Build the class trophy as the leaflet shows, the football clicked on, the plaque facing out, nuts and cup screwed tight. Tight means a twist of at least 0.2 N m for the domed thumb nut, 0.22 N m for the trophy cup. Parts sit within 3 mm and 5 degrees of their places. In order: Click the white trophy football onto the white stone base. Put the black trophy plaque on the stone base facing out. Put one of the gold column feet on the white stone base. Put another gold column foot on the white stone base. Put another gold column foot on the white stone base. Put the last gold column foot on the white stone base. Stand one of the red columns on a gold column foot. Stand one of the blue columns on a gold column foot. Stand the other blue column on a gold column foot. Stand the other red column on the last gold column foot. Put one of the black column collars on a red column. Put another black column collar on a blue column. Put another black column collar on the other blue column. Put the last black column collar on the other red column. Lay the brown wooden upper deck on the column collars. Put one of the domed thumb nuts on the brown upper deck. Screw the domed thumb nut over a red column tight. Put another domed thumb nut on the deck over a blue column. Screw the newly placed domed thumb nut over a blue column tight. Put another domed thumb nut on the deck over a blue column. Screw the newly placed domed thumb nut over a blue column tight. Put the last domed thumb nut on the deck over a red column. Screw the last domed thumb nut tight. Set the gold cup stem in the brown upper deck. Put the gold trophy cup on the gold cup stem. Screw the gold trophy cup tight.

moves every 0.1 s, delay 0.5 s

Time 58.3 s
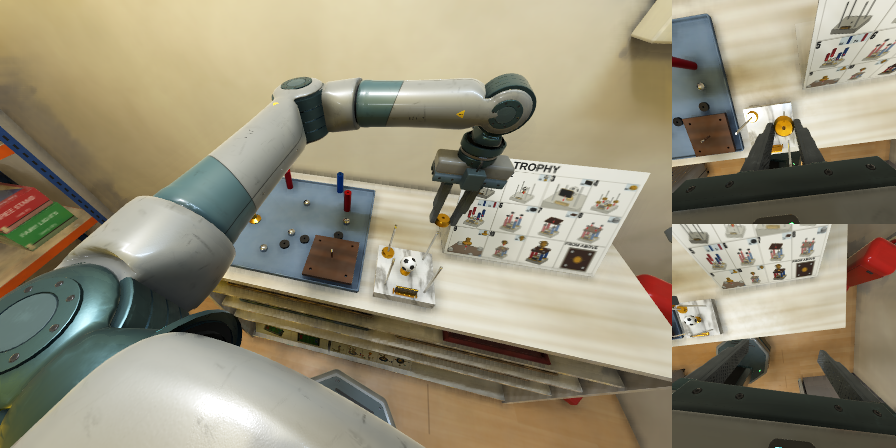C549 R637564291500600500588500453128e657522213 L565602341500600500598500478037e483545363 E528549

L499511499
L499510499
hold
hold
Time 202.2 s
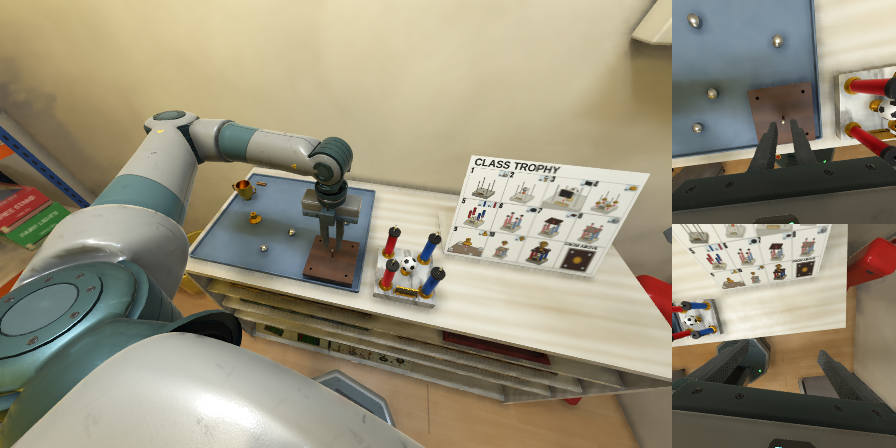C549 R637564291500600500588500453128e658522213 L497627342500600500598500478024e415560363 E528549

L499513499
L499523499
L499530499
L499530499
L499526499
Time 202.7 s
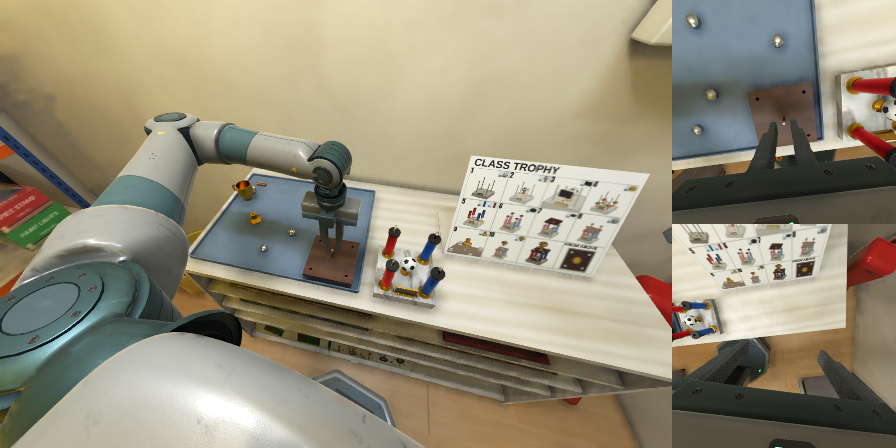C549 R637564291500600500588500453128e658522213 L497628342500600500597500477024e415561363 E528549

L499516500
hold
hold
hold
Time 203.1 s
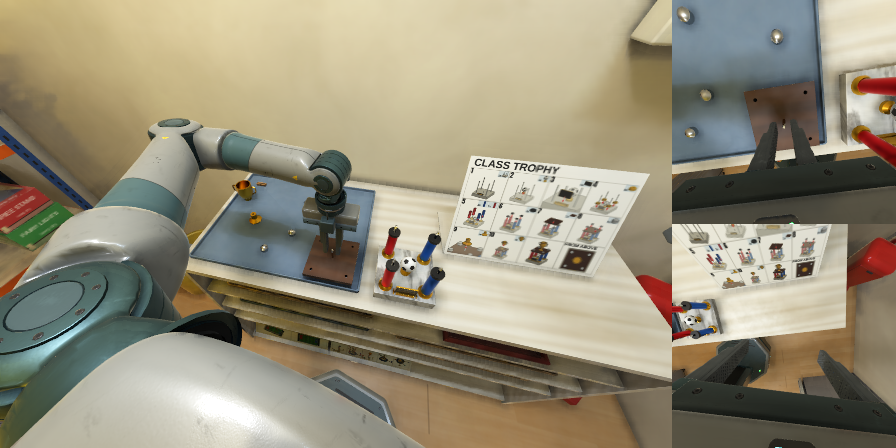C549 R637564291500600500588500453128e658522213 L497635342500600500597500477024e415564363 E528549

hold
L499499499500500500476
hold
hold
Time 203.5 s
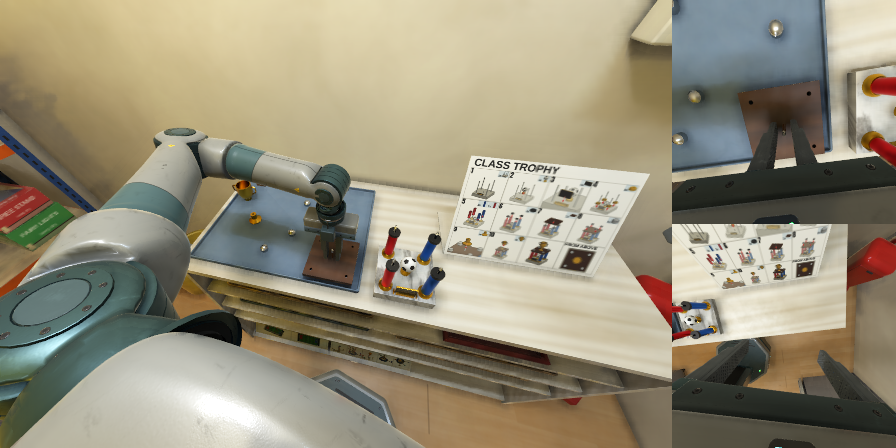C549 R637564291500600500588500453128e658522213 L497641342500600500597500477024e415568362 E528549

hold
hold
hold
L500493499
L500484499
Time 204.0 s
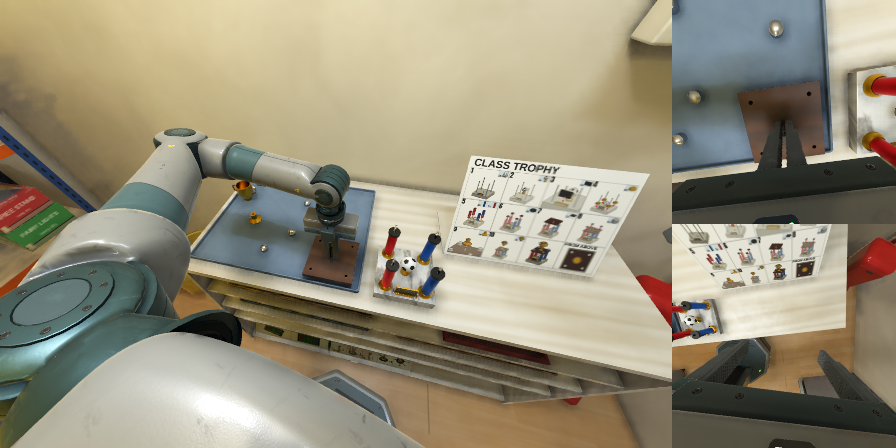C549 R637564291500600500588500453128e658522213 L497641342500600500597500477005e415568362 E528549

L502468499
L505454499e507474506
L509440499e512464508
L513432498
L517429498
L522429497
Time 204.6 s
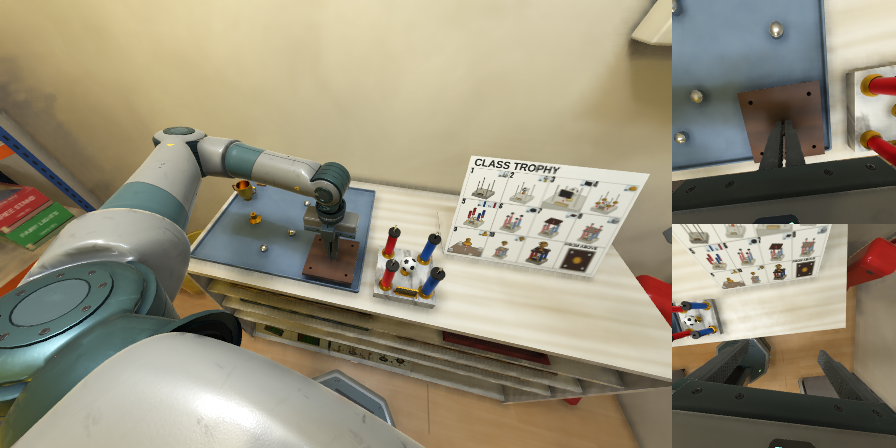C549 R637564291500600500588500453128e658522213 L497639342500600500597500477005e415567362 E528549

L531437497
L541449495
L553467495e561477508
L563481494e567486507
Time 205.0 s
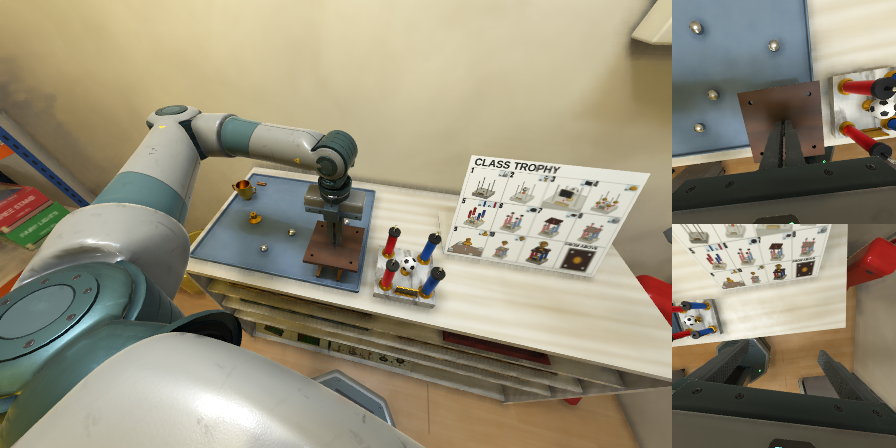C549 R637564291500600500588500453128e658522213 L500620342500600500597500478005e418557364 E528549

L568491494e573491503
L569496493e571495500
L563498494500499499500
L556498494
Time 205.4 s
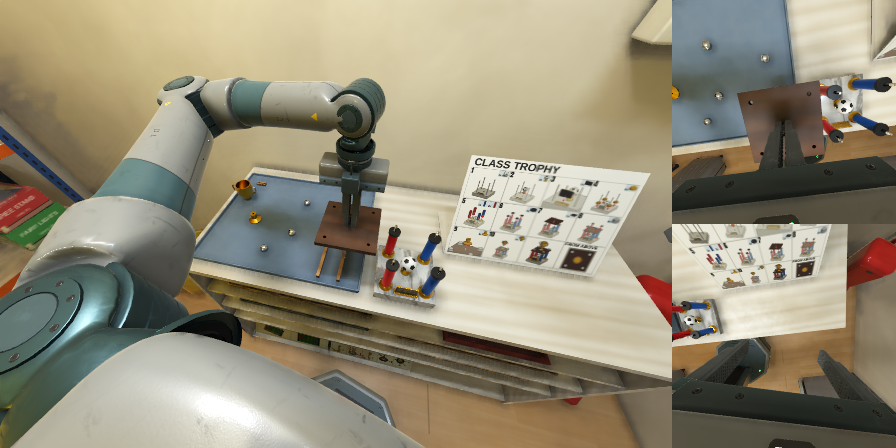C549 R637564291500600500588500453128e658522213 L511601341500600500597500478005e429546367 E528549

L545498496
L536499497
L525499498
L517499498
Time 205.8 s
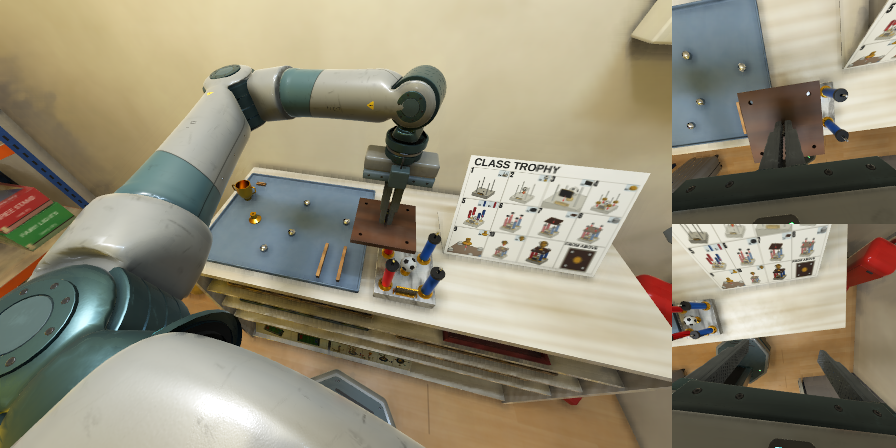C549 R637564291500600500588500453128e658522213 L532598339499600500597501477005e451541369 E528549

hold
hold
hold
hold
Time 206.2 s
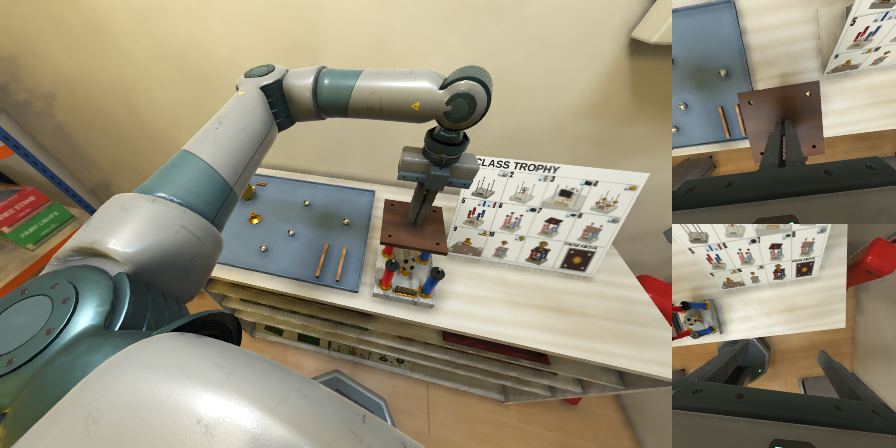C549 R637564291500600500588500453128e657522213 L547598338499600499598500478005e467541367 E528549

hold
hold
hold
L498501495
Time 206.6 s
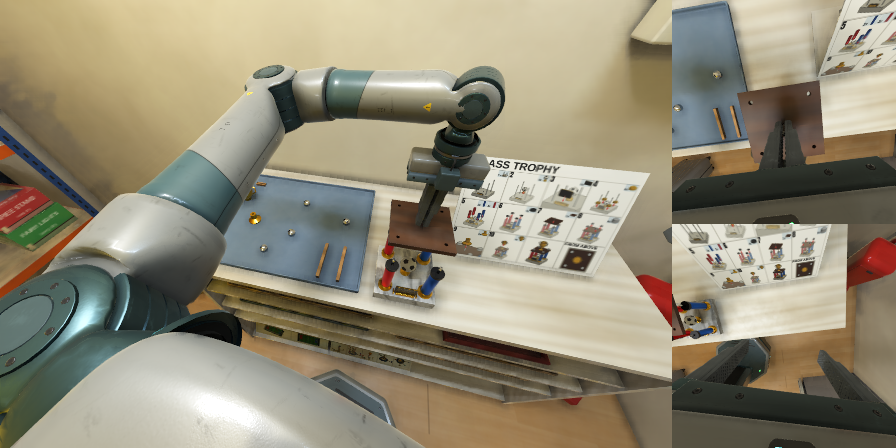C549 R637564291500600500588500453128e657522213 L550598337500600500598500478005e471541366 E528549

L497503489
L495507482
L494509479
L494510480
L495511485
L497511490
L498511495
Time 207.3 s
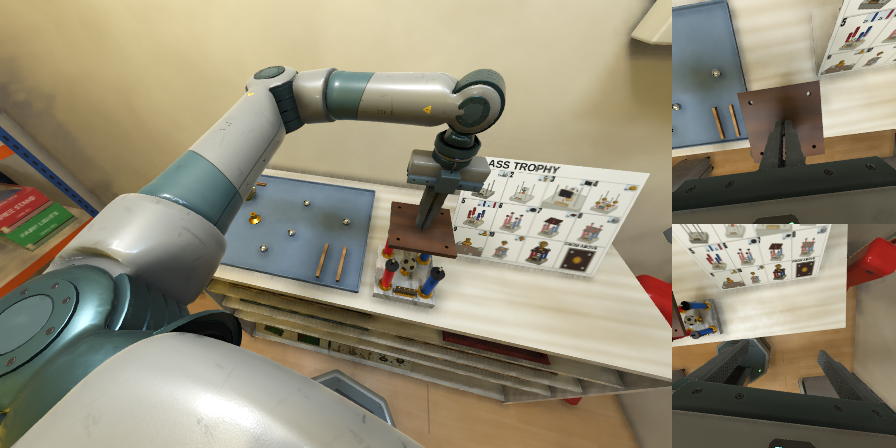C549 R637564291500600500588500453128e657522213 L550599336500600500598500479005e471541366 E528549

L499511498
L499510499
L498510500
L498509499
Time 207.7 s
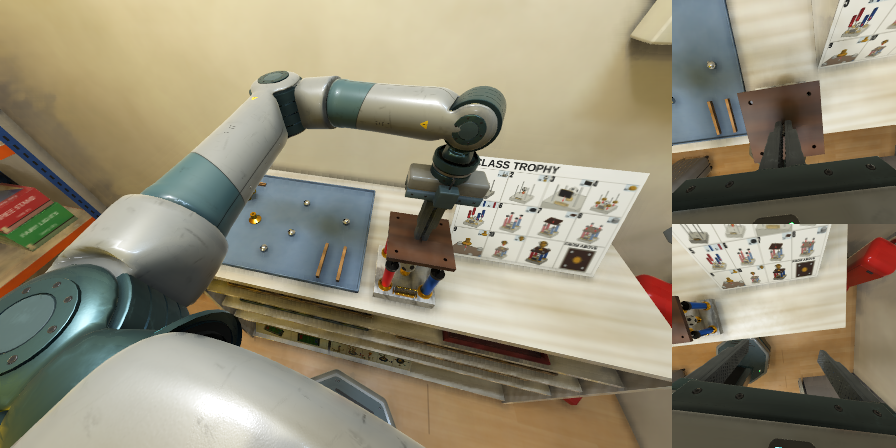C549 R637564291500600500588500453128e657522213 L549603330500600500598500478005e472543366 E528549

hold
hold
L499500500
hold
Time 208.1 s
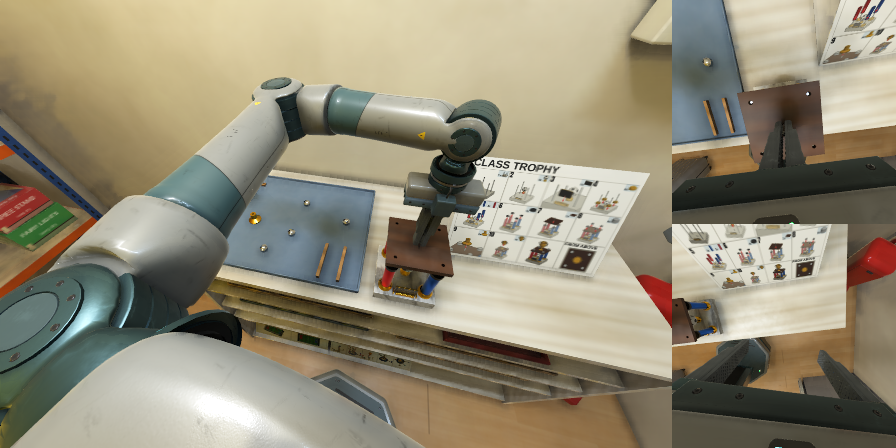C549 R637564291500600500588500453128e657522213 L549607329500600500598500478005e473546366 E528549

hold
hold
L499500499
L499502499
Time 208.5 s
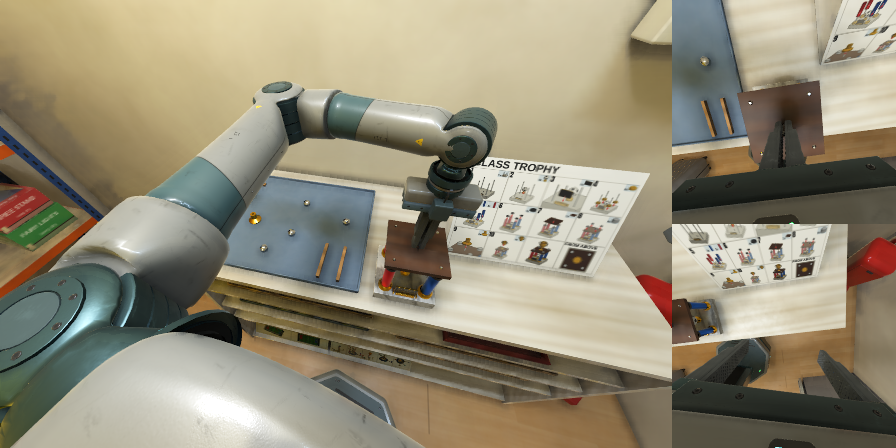C549 R637564291500600500588500453128e657522213 L549609329500600500598500478005e473547366 E528549

L499504499
L498505500
hold
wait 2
L499499499
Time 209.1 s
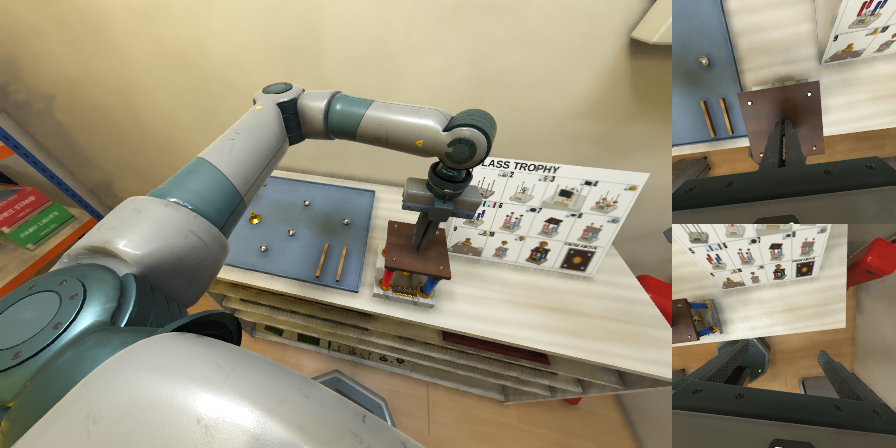C549 R637564291500600500588500453128e657522213 L549610329500600500598500478005e473548366 E528549

hold
L499499499
hold
L498500499500501500514
L498500499500500500511
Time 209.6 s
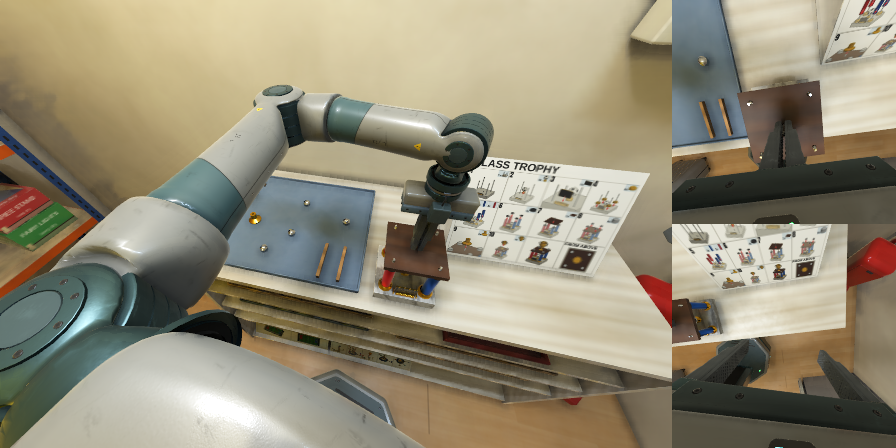C549 R637564291500600500588500453128e657522213 L549611329500600500598500478005e472549366 E528549

hold
L499499500500500500500
L499499500
hold
hold
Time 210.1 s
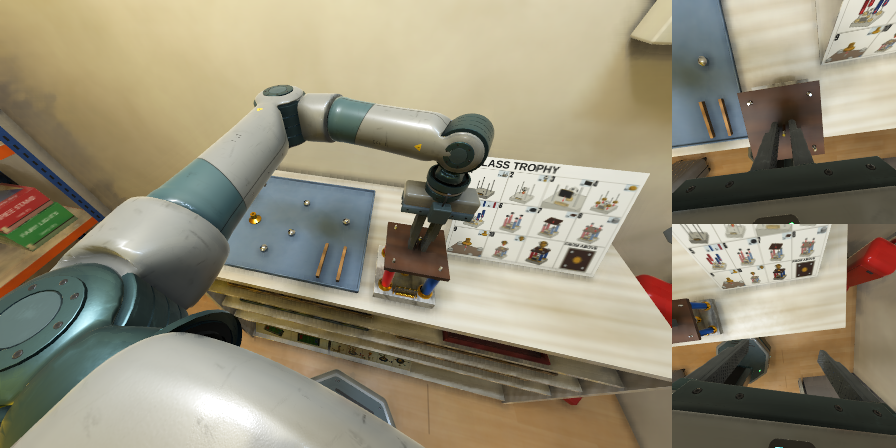C549 R637564291500600500588500453128e657522213 L549611329500600500598500478019e473549366 E528549

L499493499
L499485499
L499470499
L498456501500499500500
L492447507500492500500e492465499
L486448516500484500500
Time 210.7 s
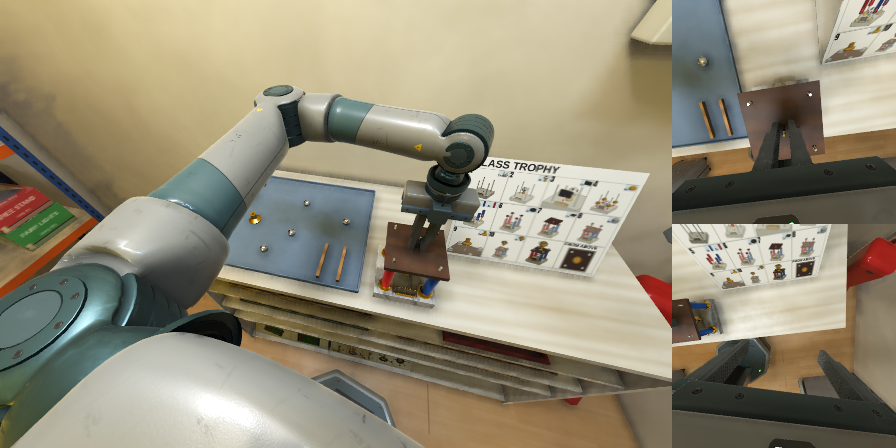C549 R637564291500600500588500453128e657522213 L549611329500600500598500478016e473549366 E528549

L476464529500472500500
L468486539500462500500
L464510545500456500500
L463529545500455500523
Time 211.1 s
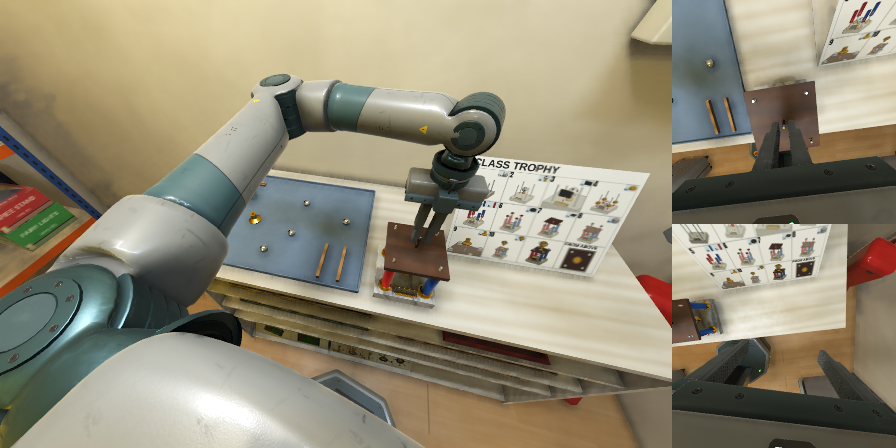C549 R637564291500600500588500453128e657522213 L549602329500600500598500479016e473544366 E528549

L464540545500456500500
L464544544501456500500
L465545543501456500500
L465546543501457500500e459525500
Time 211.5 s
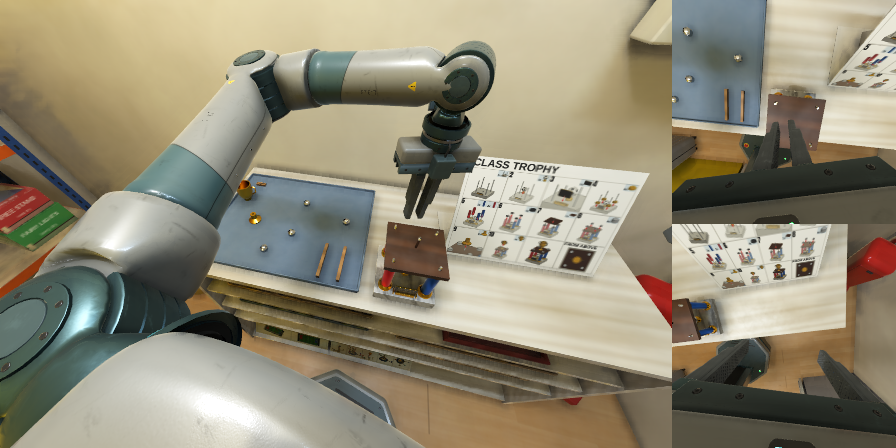C549 R637564291500600500588500453128e657522213 L542591339500600500600500510016e464536367 E528549

L465547543500458500500e462524499
L466548542500459500500
L467548540501460500500
L469546538501462500500
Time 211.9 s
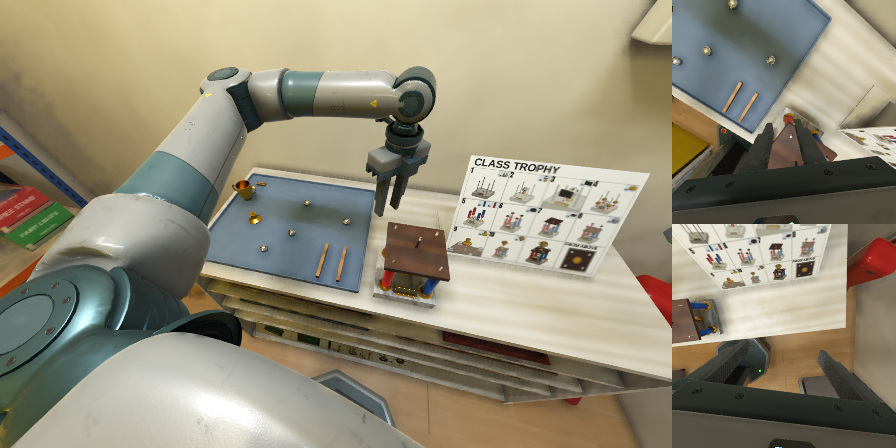C549 R637564291500600500588500453128e658522213 L531604353500600500583500556039e449542369 E528549

L472541535501466500500
L475537530501470500500
L481532522501477500500
L487528515501484500500
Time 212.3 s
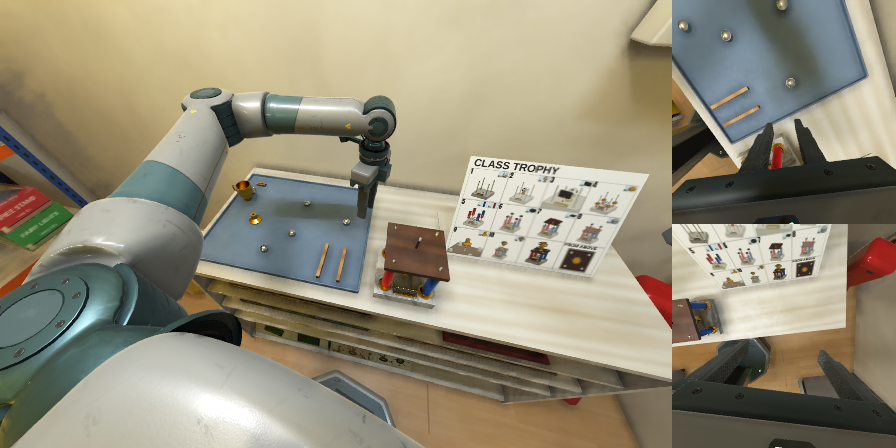C549 R637565291500600500588500453128e658522213 L520619367500600499548501588039e436551368 E528549

L492521508
L496515504
hold
L499503500
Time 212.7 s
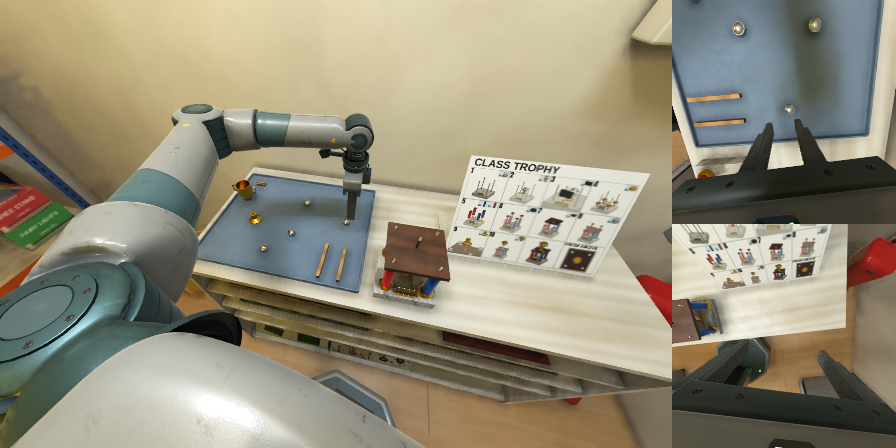C549 R637564291500600500588500453128e658522213 L512632378500600500512500599039e428558367 E528549

hold
hold
hold
L499507499
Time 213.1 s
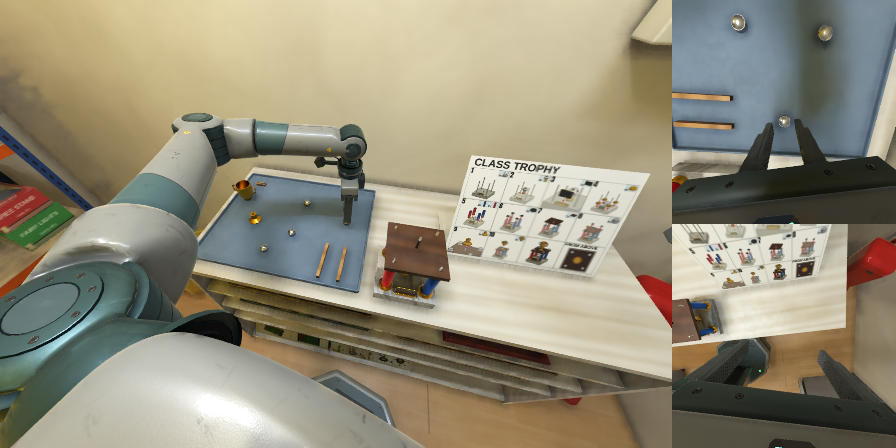C549 R637564291500600500588500453128e658522213 L509640381500600500502500600039e426562366 E528549

L499514499
L499520499
L499521500
L499515500
hold
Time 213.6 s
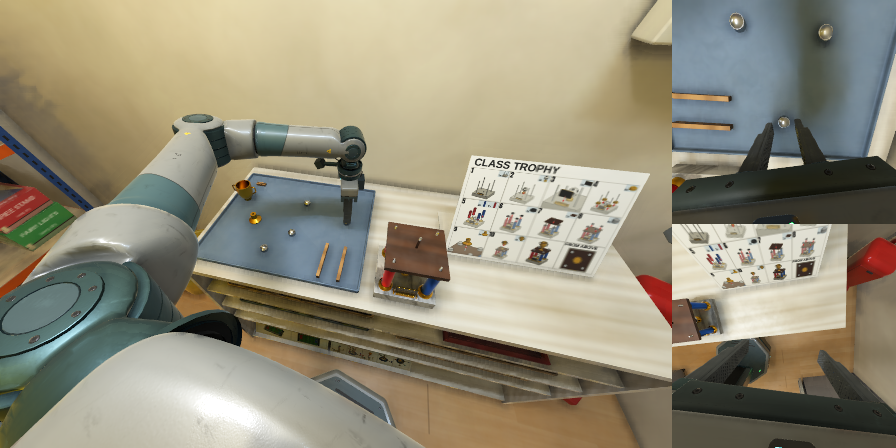C549 R637564291500600500588500453128e658522213 L509640382500600500502500600039e426562366 E528549

hold
hold
L500500499500499499461
hold
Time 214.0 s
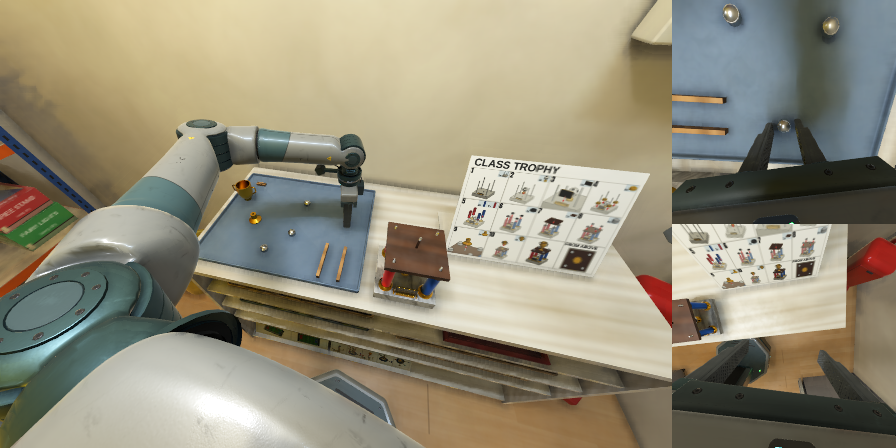C549 R637564291500600500588500453128e658522213 L509646381500600500502500600039e426565366 E528549

hold
L499500499500500500500
hold
hold
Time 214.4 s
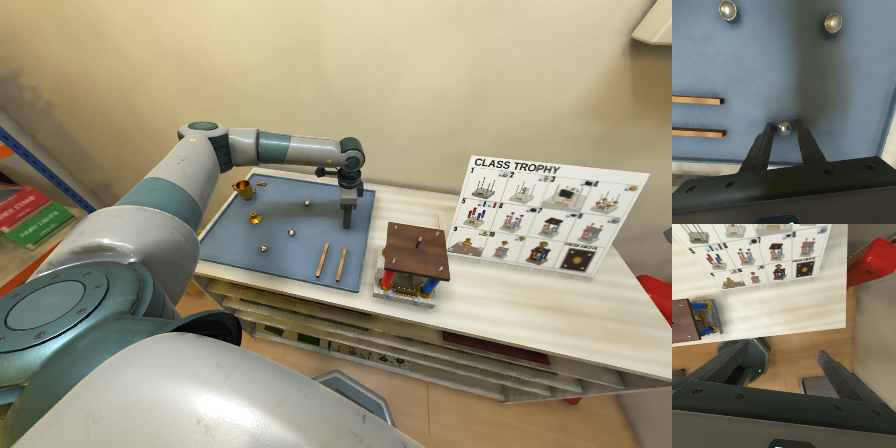C549 R637564291500600500588500453128e658522213 L509648382500600500502500600037e427566366 E528549

L499493499
L500485497500498500500
L504471488500489500500
L509460476500479500500e504482503
L513451464500469500500e508479504
L516446456500463500500e514475505
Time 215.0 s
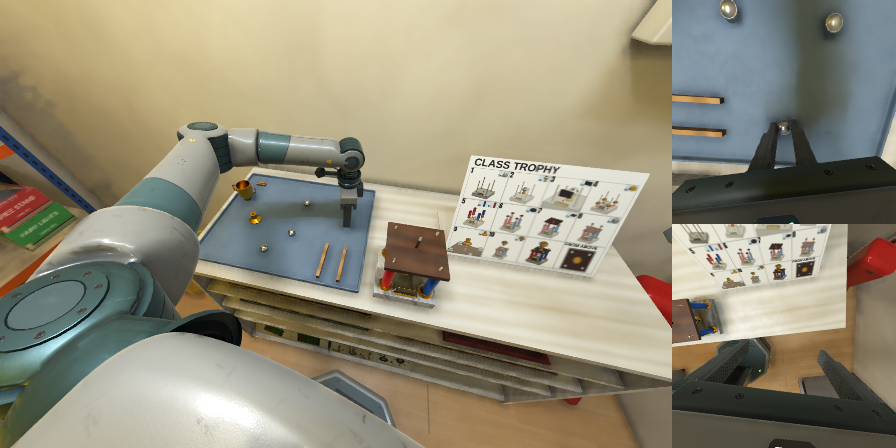C549 R637564291500600500588500453128e658522213 L509648382500600500501500600024e426566366 E528549

L518445452499460500500
L518444451499458500500
L518444450499457500500
L518446449499456500500
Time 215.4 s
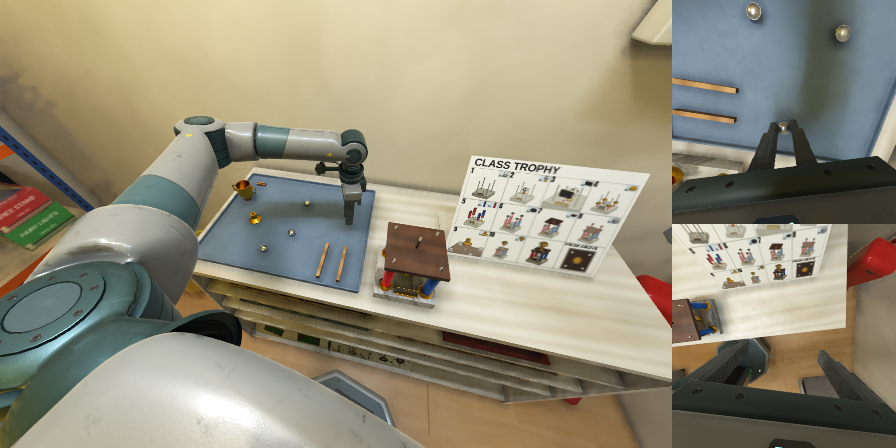C549 R637564291500600500588500453128e658522212 L511639377500600500487500599024e426564366 E528549

L520456446499453501500
L521467443499450501500
L522477440499448501500e544481502
L523482439500447500500e546476500
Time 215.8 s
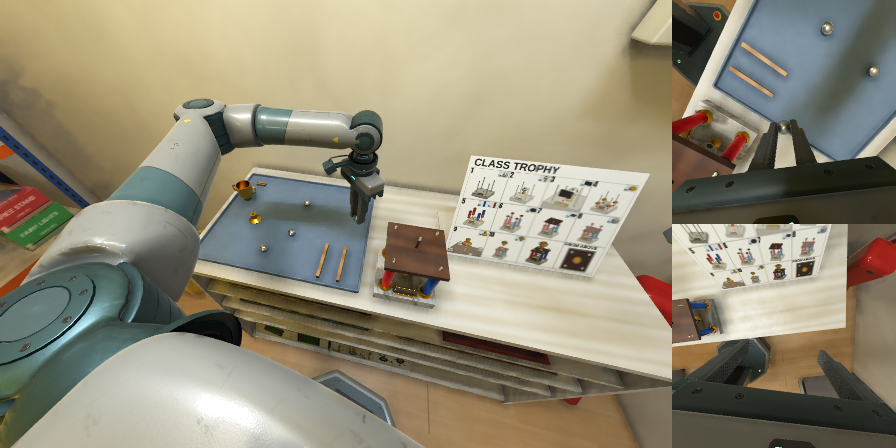C549 R637564291500600500588500453128e658522213 L517621363501600501446500584024e430555367 E528549

L521485441500449500500e545466497
L520487445500452500500e542466496
L516489452499458500500e538472494
L513491460499465499500
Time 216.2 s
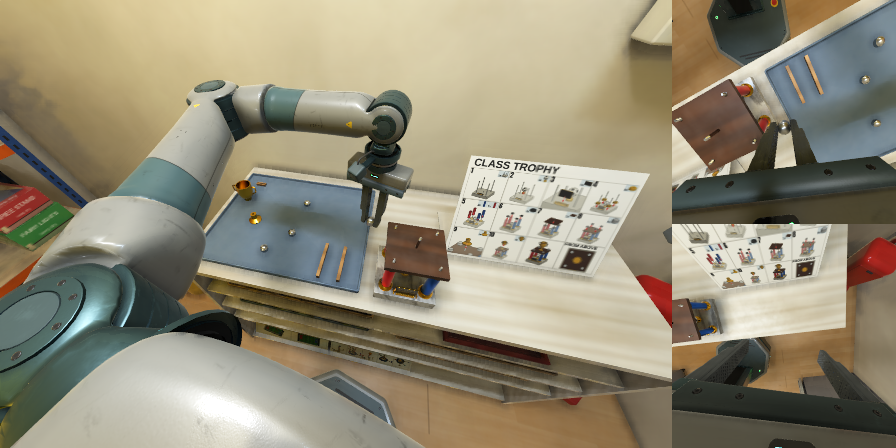C549 R637564291500600500588500453128e658522213 L523608346500600501411500546024e441548369 E528549

L510493470499473499500
L507495479499481500500
L504497487499488500500
L501498493500494500500
